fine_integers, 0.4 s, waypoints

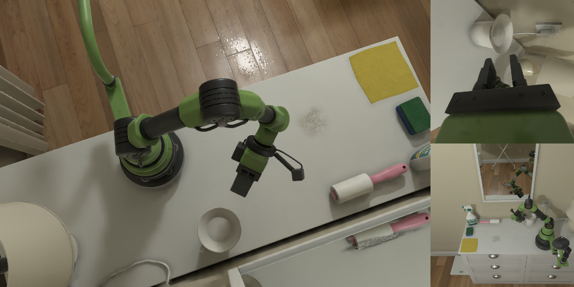R 193 -167 189, -58 -58 -57, -40 -40 82, 30. Camera 115 -209 1041, 6 18 -98, 95 -33 0
19288,-16663,18933,20452,-8462,-4415,2952

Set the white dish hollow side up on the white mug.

done
